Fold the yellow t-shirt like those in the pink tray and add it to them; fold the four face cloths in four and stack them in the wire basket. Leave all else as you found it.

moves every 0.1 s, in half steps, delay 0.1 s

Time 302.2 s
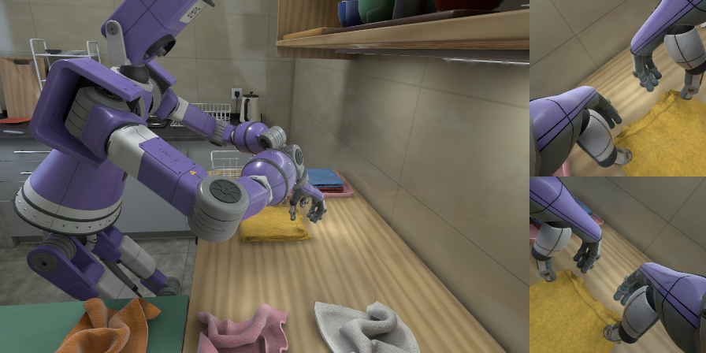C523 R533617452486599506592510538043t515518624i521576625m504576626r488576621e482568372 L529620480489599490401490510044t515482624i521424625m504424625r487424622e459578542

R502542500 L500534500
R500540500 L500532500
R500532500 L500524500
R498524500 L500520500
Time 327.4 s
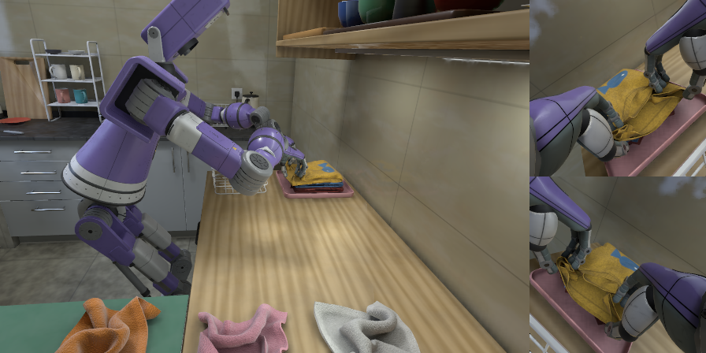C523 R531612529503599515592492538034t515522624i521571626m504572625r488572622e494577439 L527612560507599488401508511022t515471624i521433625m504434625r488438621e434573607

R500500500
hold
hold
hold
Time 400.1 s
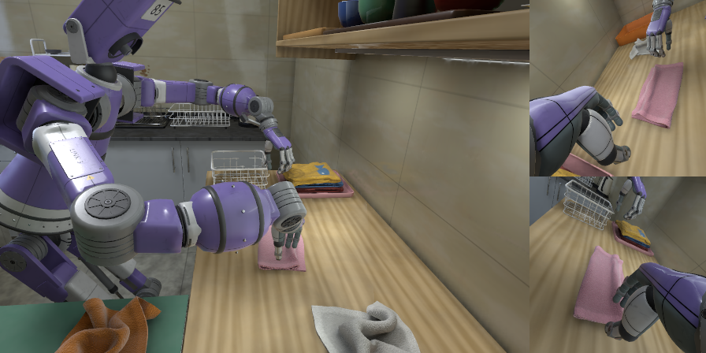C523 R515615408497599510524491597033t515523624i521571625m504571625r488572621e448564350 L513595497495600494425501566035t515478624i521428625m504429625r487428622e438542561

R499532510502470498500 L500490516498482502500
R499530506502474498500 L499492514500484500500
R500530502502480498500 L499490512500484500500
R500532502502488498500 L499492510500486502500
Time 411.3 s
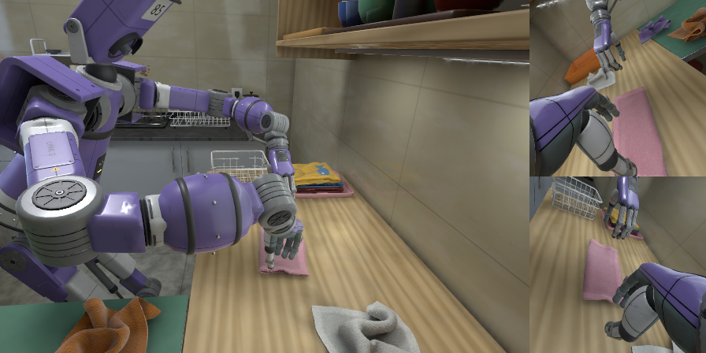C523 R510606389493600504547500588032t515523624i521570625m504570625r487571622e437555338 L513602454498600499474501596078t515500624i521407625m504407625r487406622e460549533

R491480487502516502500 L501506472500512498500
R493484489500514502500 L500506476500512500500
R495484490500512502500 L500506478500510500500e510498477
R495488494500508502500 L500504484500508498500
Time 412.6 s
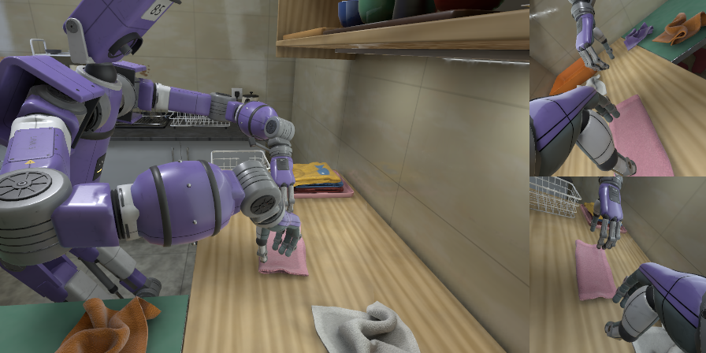C523 R508600385492600506562500579032t515523624i521570625m504570625r487571622e431551333 L513604444500600500489500599071t515496624i521411625m504410625r487409622e464550523

L509538471500510500500t501487500i500508500m500504500
L510542475500512500500t500499500i500501500m500502500
L506546479500514500500
L505548485500512500500
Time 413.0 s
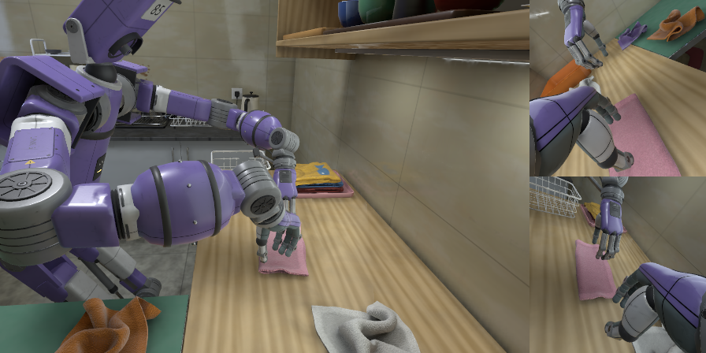C523 R508600385492600506562500579032t515523624i521570625m504570625r487571622e431551333 L515613438500600500497500600059t515489624i521416625m504414625r487413622e465557512

L503552492500510500500t500503500
L502552498
L500548498
L500538500
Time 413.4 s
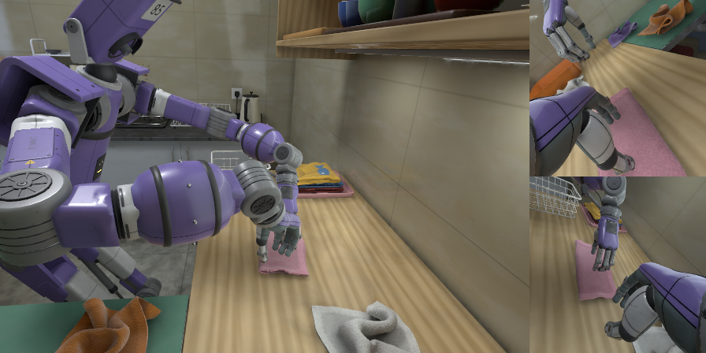C523 R508600385492600506562500579032t515523624i521570625m504570625r487571622e431551333 L515623437499600500503500600064t515493624i521414625m504414625r487413622e465561507

L500524500
hold
hold
Lt500498500i500502500m500502500r500501500
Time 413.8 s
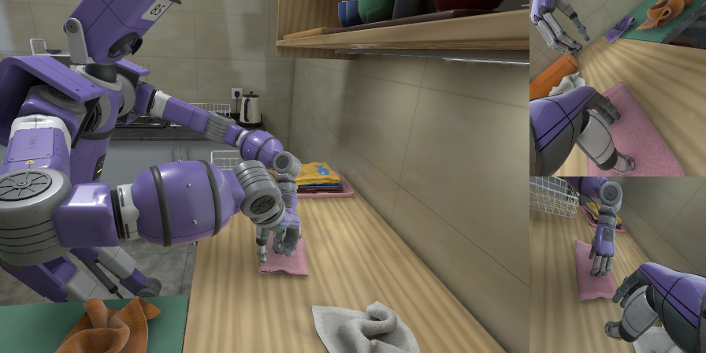C523 R508600385492600506562500579032t515523624i521570625m504570625r487571622e431551333 L515628436500600499503501600064t515493624i521414625m504414625r487413622e464564505

Lt500495500i500505500m500505500r500505500
Li500505500
Lt500495500i500505500m500505500r500505500
Lt500495500i500505500m500505500r500505500
L500504502t500495500i500505500m500505500r500505500
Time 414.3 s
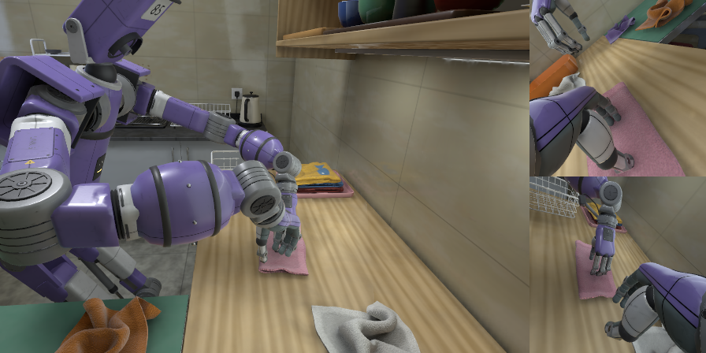C523 R508600385492600506562500579032t515523624i521570625m504570625r487571622e431551333 L515628436500600499503501600057t515490624i521418625m504418625r487418622e464564505

Lt500495500i500505500m500505500r500505500
Li500505500m500505500r500505500
Lt500495500i500505500m500505500r500505500
L500504502502500500500i500505500m500505500r500506500
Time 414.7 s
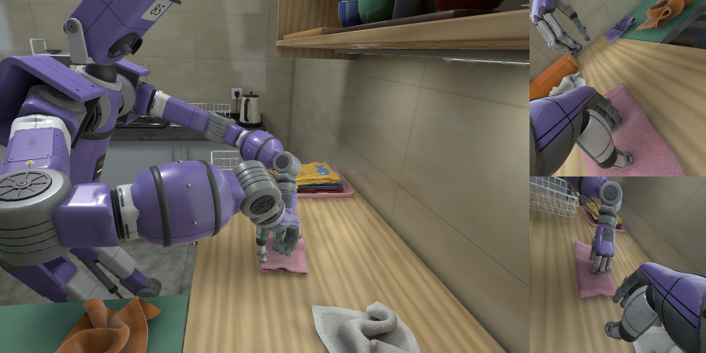C523 R508600385492600506562500579032t515523624i521570625m504570625r487571622e431551333 L515628436500600499503501600048t515486624i521423625m504424625r487424622e464564505

Lt500495500i500505500m500505500r500506500e502492500
Lt500495500i500505500m500505500r500506500
Lt500495500i500505500m500505500r500506500
Lt500495500i500505500m500505500r500506500
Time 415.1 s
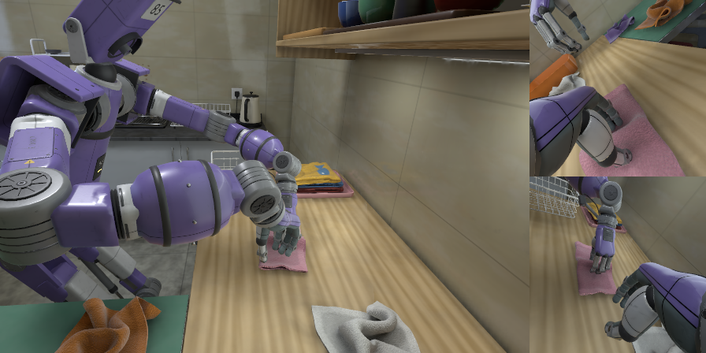C523 R508600385493600506562500579032t515523624i521570625m504570625r487571622e431551333 L515628436500600500503500600038t515482624i521429625m504429625r487431622e464563505

Lt500495500i500505500m500505500r500506500
Lt500494500i500506500m500505500r500506500
Lt500494500i500506500m500505500r500506500
Lt500494500i500506500m500505500r500506499
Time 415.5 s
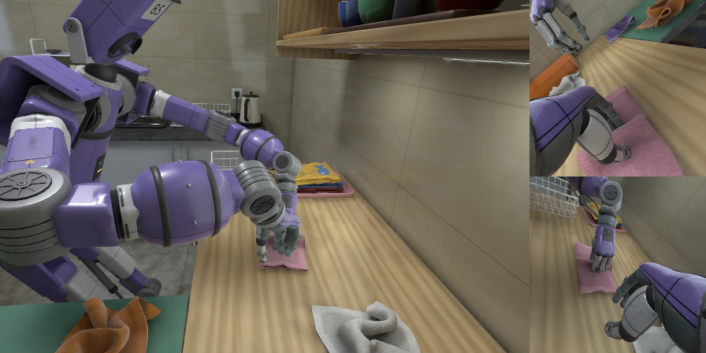C523 R508600385492600506562500579032t515523624i521570625m504570625r487571622e431551333 L515628436500600500503500600028t515478625i521435626m504435625r487439622e464563505

Lt500493500i500506500m500505500r500506499
Lt500493500i500506500m500505500r500506500
Lt500493500i500507500m500505500r500505500
Lt500492499i500508499m500505500r500505500
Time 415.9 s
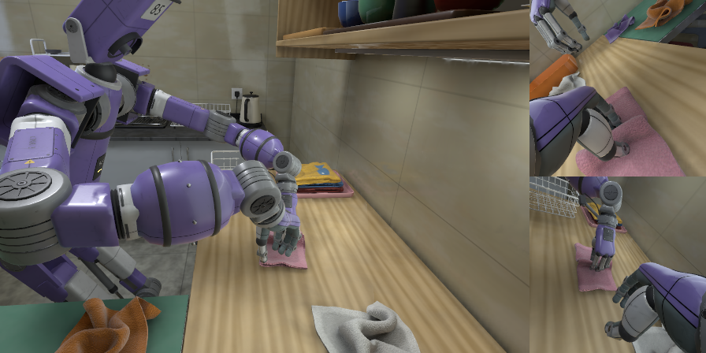C523 R508600385492600506562500579032t515523624i521570625m504570625r487571622e431551333 L515628436500600500503500600016t515472625i521441626m504441625r487446622e464563505

Lt500495499i500509499m500506500r500506500
Li500509498m500506499
Lm500507499
Li499503499m500507499
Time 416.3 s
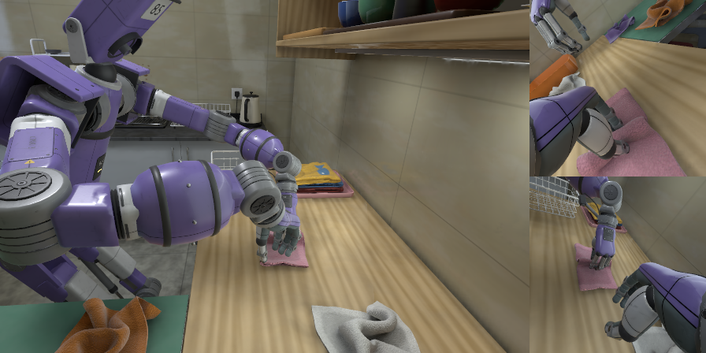C523 R508600385492600506562500579032t515523624i521570625m504570625r487571622e431551333 L515628436500600500503500600010t515472626i522448626m504446626r487452622e464563505

hold
Lt501480495i498510496m501504497
Lt503465487i498519492m501508495
Lt506453476i497527486m501512492
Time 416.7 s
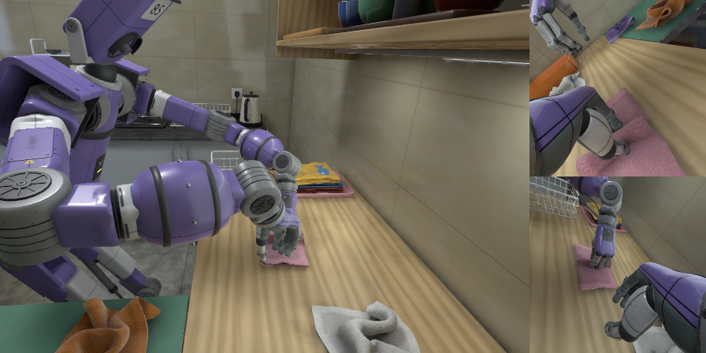C523 R508600385492600506562500579032t515523624i521570625m504570625r487571622e431551333 L515628436500600500503500600009t515472626i521449626m504449626r487453622e464563505

Lt506454476
Lm501513493
hold
Lt506454477
Li496526486m502514493
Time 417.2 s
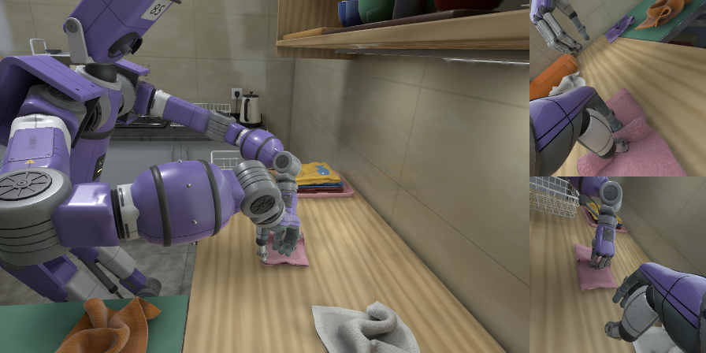C523 R508600385492600506562500579032t515523624i521570625m504570625r487571622e431551333 L515628437500600500503500600004t515470625i521451625m503450625r487453622e464563505

hold
Lt506453476
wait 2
L500496500
L500486500
L500472500m503514493
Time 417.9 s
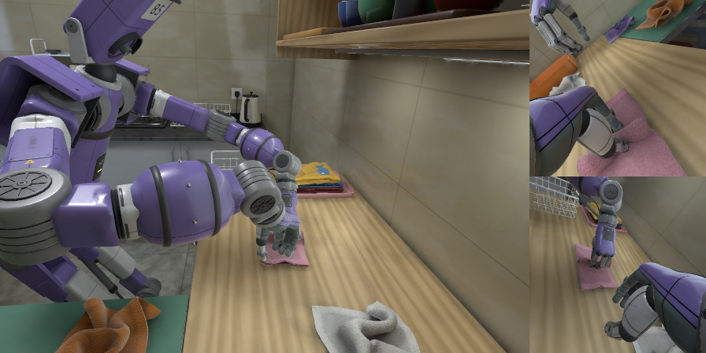C523 R508600385492600506562500579032t515523624i521570625m504570625r487571622e431551333 L515627436500600500503500600004t515469625i522451625m502450625r487453622e465562506

L500460500
L500450500
L500446500m502514492
L500444502500498500500
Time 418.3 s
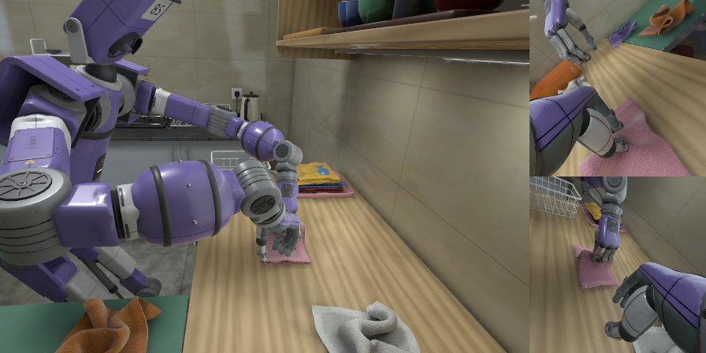C523 R508600385492600506562500579032t515523624i521570625m504570625r487571622e431551333 L515618436500600500503500600004t515469625i522451625m503450626r487453622e465559508

L498446502t506453476
L496446504500496500500e504468522
L497446508500492500500e503466526
L493448513500492502500e499468530
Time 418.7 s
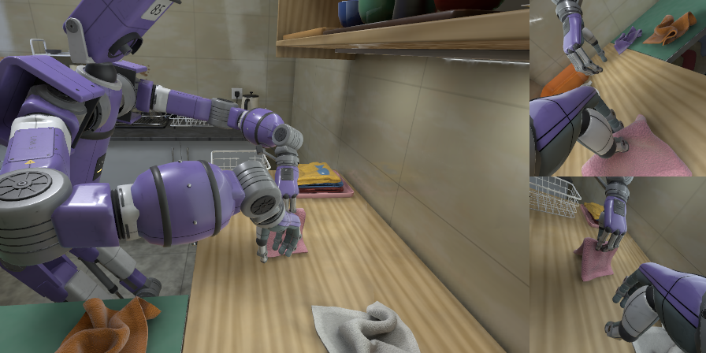C523 R508600385492600506562500579032t515523624i521570625m504570625r487571622e431551333 L515607437501600500501500600004t515469625i522451625m504450626r487453622e466553512

L492450517500492502500
L492456517500494500500
L494460517500494500500
L493468513
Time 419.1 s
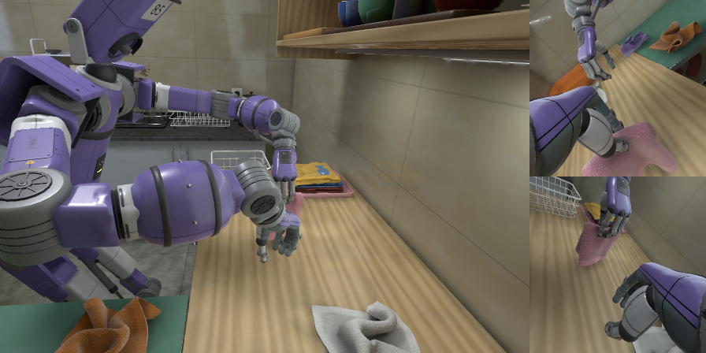C523 R508600385492600506562500579032t515523624i521570625m504570625r487571622e431551333 L513595441500600500494500600004t515469625i522451625m504450626r487453622e466546520

L495478509500496500500
L499490506
hold
hold
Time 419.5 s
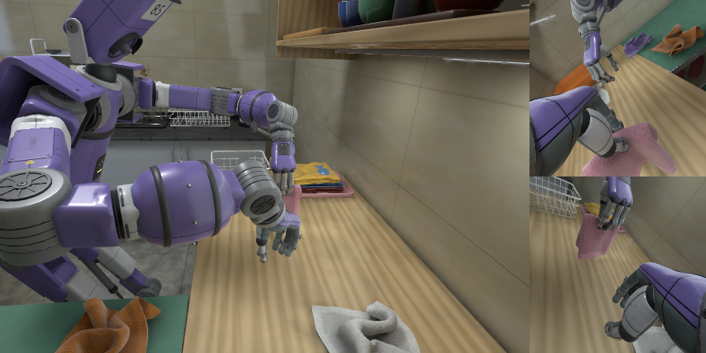C523 R508600385492600506562500579032t515523624i521570625m504570625r487571622e431551333 L513592442500600500493500600004t515469625i522451625m504450626r487453622e465545522

L500500498
hold
hold
hold
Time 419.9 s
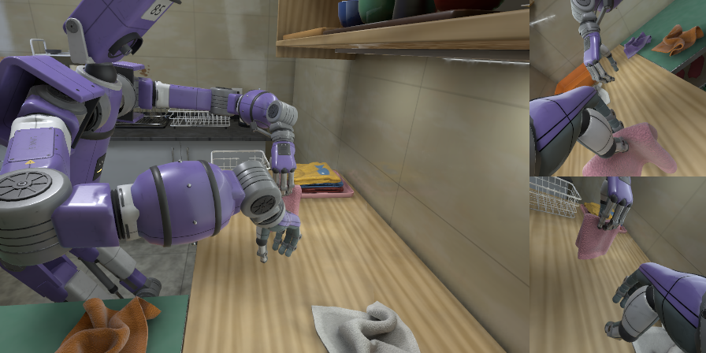C523 R508600385492600506562500579032t515523624i521570625m504570625r487571622e431551333 L513592442500600500493500600004t515469625i522451625m504450626r487453622e465545522

hold
hold
hold
hold
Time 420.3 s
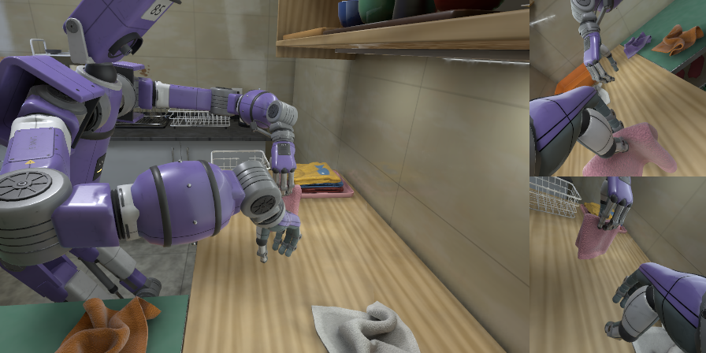C523 R508600385492600506562500579032t515523624i521570625m504570625r487571622e431551333 L513592442500600500493500600004t515469625i522451625m504450626r487453622e465545522

hold
hold
hold
hold
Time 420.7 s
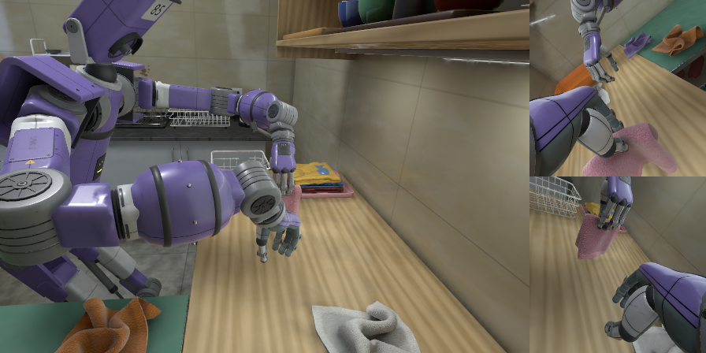C523 R508600385492600506562500579032t515523624i521570625m504570625r487571622e431551333 L513592442500600500493500600004t515469625i522451625m504450626r487453622e465545522

hold
hold
hold
hold
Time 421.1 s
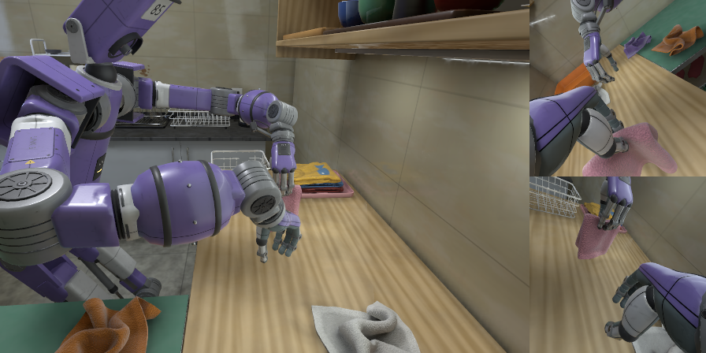C523 R508600385492600506562500579032t515523624i521570625m504570625r487571622e431551333 L513592442500600500493500600004t515469625i522451625m504450626r487453622e465545522

hold
hold
hold
hold
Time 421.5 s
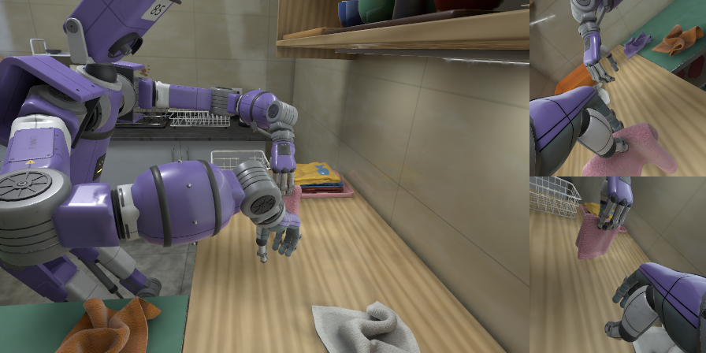C523 R508600385492600506562500579032t515523624i521570625m504570625r487571622e431551333 L513592442500600500493500600004t515469625i522451625m504450626r487453622e465545522

hold
hold
hold
E501500
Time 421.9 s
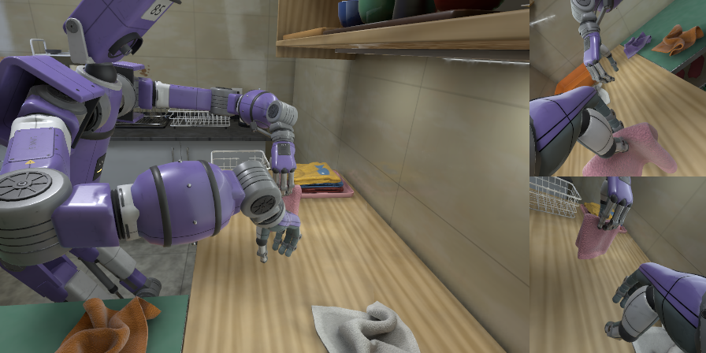C523 R508600385492600506562500579032t515523624i521570625m504570625r487571622e431551333 L513592442500600500493500600004t515469625i522451625m504450626r487453622e465545522

E514500
E542500
E575500
E601500
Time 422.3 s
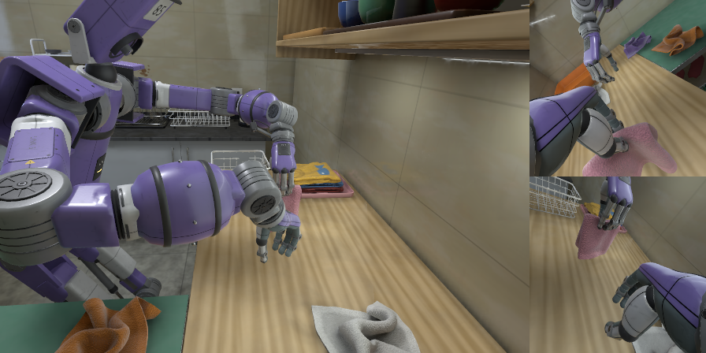C523 R508600385492600506562500579032t515523624i521570625m504570625r487571622e431551333 L513592442500600500493500600004t515469625i522451625m504450626r487453622e465545522

E609500
E596500
E566500
hold
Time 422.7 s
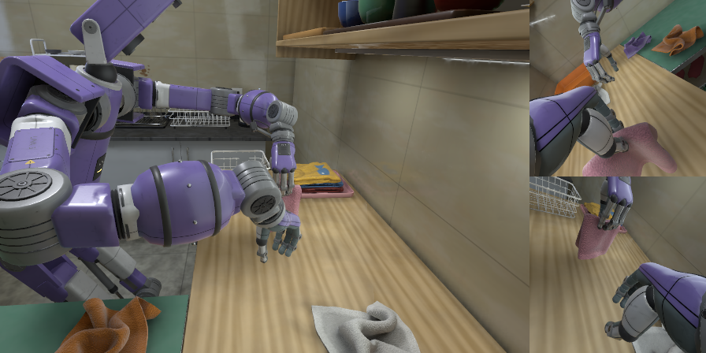C523 R508600385492600506562500579032t515523624i521570625m504570625r487571622e431551333 L513592442500600500493500600004t515469625i522451625m504450626r487453622e465545522

hold
hold
hold
hold
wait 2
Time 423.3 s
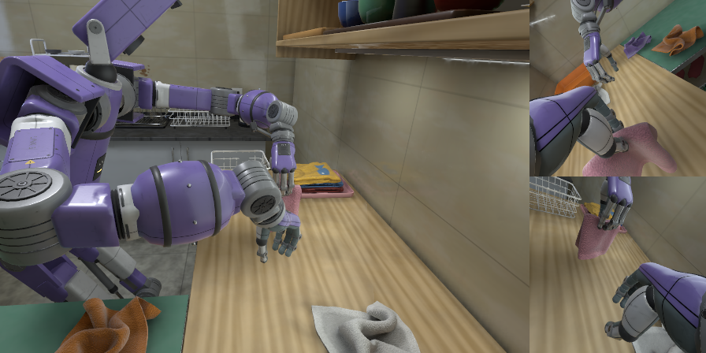C523 R508600385492600506562500579032t515523624i521570625m504570625r487571622e431551333 L513592442500600500493500600004t515469625i522451625m504450626r487453622e465545522

L501494507
L498488515
L497480521
L497478526
L495474529
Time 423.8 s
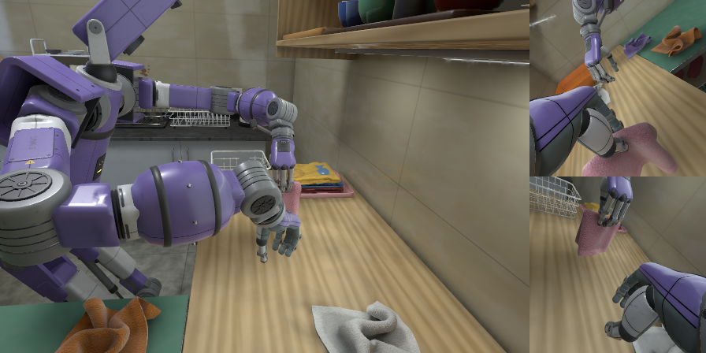C523 R508600385492600506562500579032t515523624i521570625m504570625r487571622e431551333 L512589446500600500493500600004t515469625i522451625m504450626r487453622e464543525

L494472536499498502500
L492468539e485482535
L491466545e484478537
L489464549
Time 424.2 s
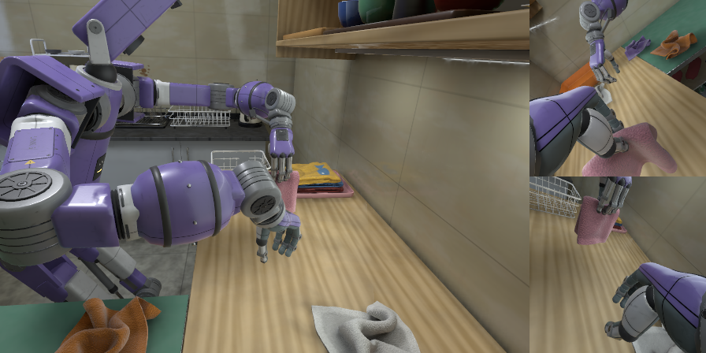C523 R508600385492600506562500579032t515523624i521570625m504570625r487571622e431551333 L511584452500600500492500600004t515469625i522450625m504450626r487453622e462541530

L490462556500498500500
L487460561
L483462568
L481470572502498501500
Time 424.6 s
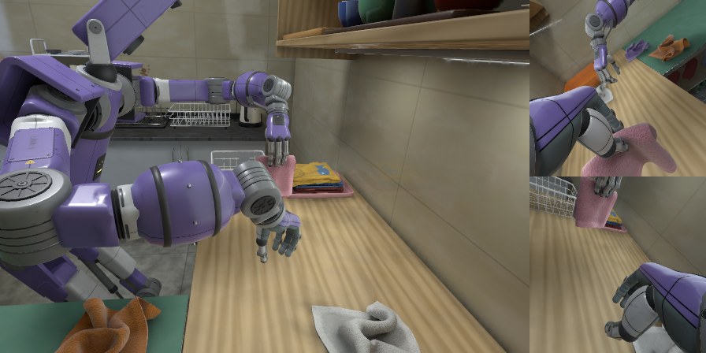C523 R508600385492600506562500579032t515523624i521570625m504570625r487571622e431551333 L509576464500600500491501600004t515469625i522450625m504450626r487453622e458538540

L479478575e460486551
L478484577
L474488577499498502500
L472492576
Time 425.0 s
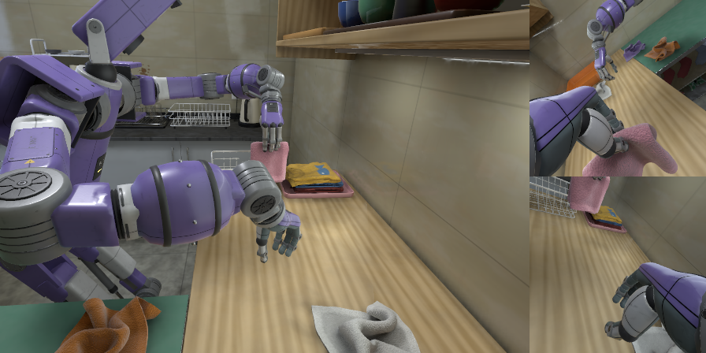C523 R508600385493600506562500579032t515523624i521570625m504570625r487571622e431551333 L504571480500600500490500599004t515469625i522450625m504450626r487453622e449535550

L468494574
L467496573
L464494574502498501500e442494543
L463494571
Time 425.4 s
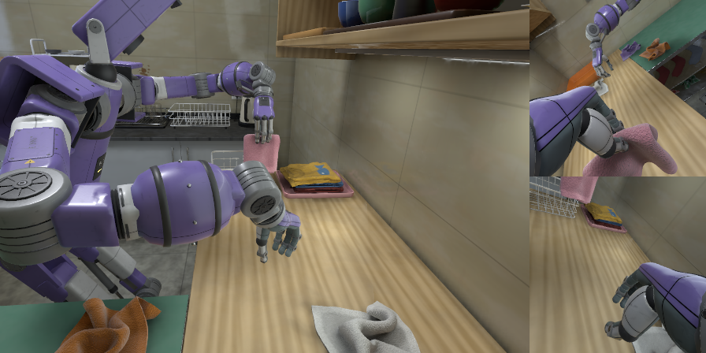C523 R508600385492600506562500579032t515523624i521570625m504570625r487571622e431551333 L498569496500600500489500599004t515469625i522450625m504450626r487453622e439536560

L462494573
L462496573
L463496571500498500500
L463496571
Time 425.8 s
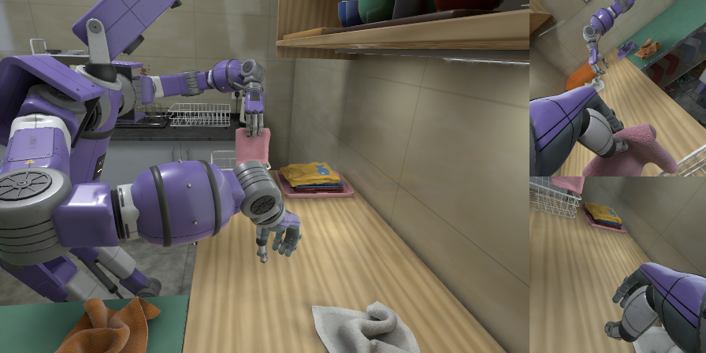C523 R508600385492600506562500579032t515523624i521570625m504570625r487571622e431551333 L489568511500600500488500599004t514469625i522450625m504450626r487453622e426536568

L463498575
L466498575
L468498574501498503500
L472498576
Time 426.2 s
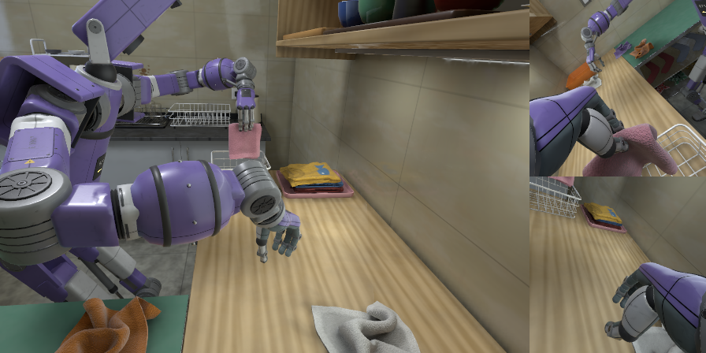C523 R508600385492600506562500579032t515523624i521570625m504570625r487571622e431551333 L482568527501600500487500599004t514469625i522450625m504450626r487453622e414536573

L476502576500498500500
L484520571
L489538565
L492556555
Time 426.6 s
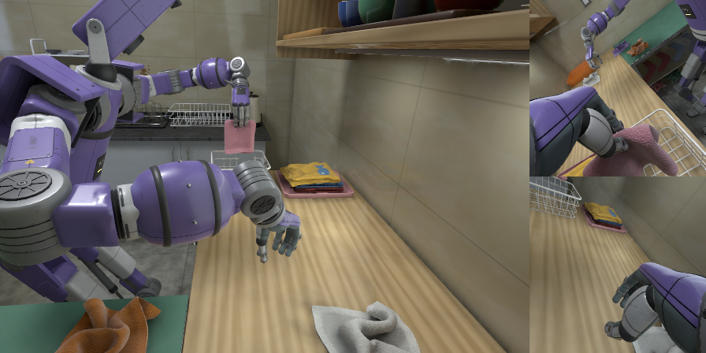C523 R508600385492600506562500579032t515523624i521570625m504570625r487571622e431551333 L476570545500600499486501599004t514469625i522450625m504450626r487453622e405536575

L494566545502500501500
L497568530506500501500
L498568520509500500500
R501500498 L499562511511500501500
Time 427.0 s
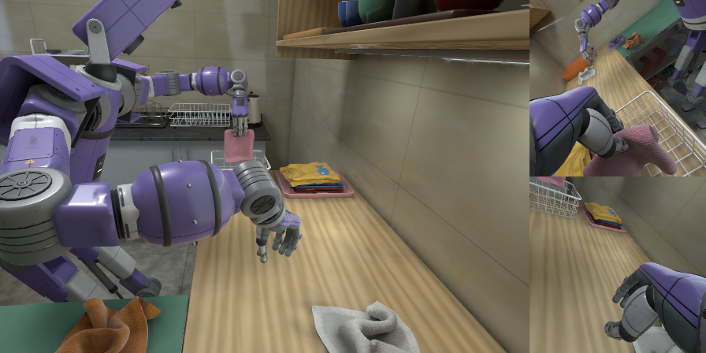C523 R508600385492600506562500579032t515523624i521570625m504570625r487571622e431551333 L475584553499600502486498599004t514469625i522451625m504450626r487453622e403538575

L498558508511500501500
L498548508512500502500
L498540512513500501500
L498530520513500501500
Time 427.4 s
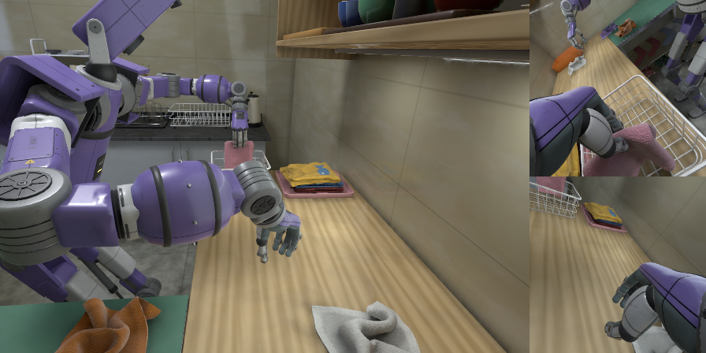C523 R508600385492600506562500579032t515523624i521570625m504570625r487571622e431551333 L475595555498600509486491599004t514469625i522451625m504450626r487453622e404539575

L498518524512500502500
L496512523511500501500
L496508520509500500500
L498504512
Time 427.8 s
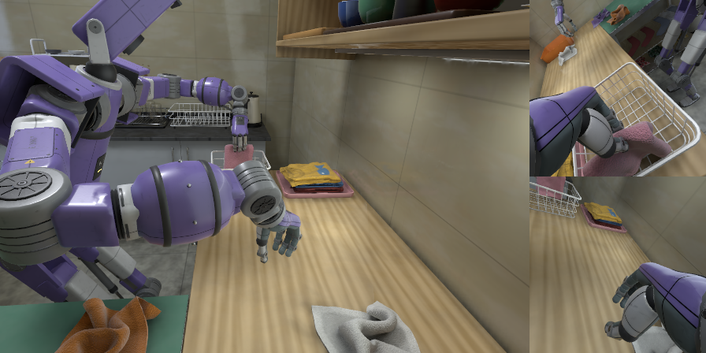C523 R508600385492600506562500579032t515523624i521570625m504570625r487571622e431551333 L474599560497598517486482598004t514469625i522451625m504450626r487453622e404540575

hold
hold
hold
hold
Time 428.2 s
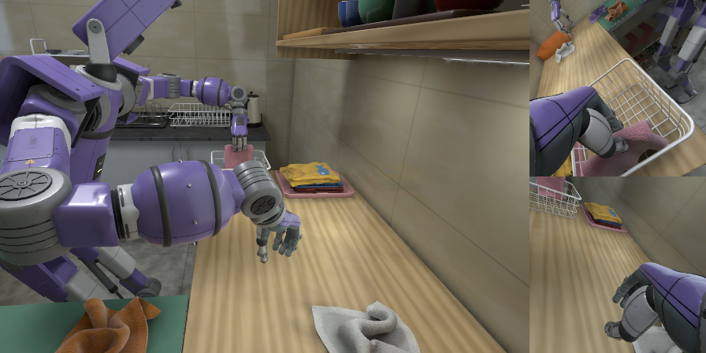C523 R508600385492600506562500579032t515523624i521570625m504570625r487571622e431551333 L474600562497598519486480597004t514469625i522451625m504450626r487453622e404540575

L499502502504500500500
L501504503511500501500
L501506503514500503500
L502506501517500502500
L503508499520500502500
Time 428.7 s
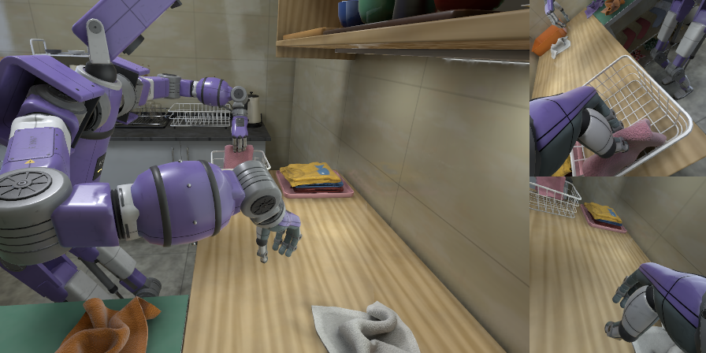C523 R508600385492600506562500579032t515523624i521570625m504570625r487571622e431551333 L474601563496597525487474596004t514469625i522451625m504450626r487453622e404540575

L502512496521500503500
L503516486519500503500
L505518475514500503500
L505516466509500500500
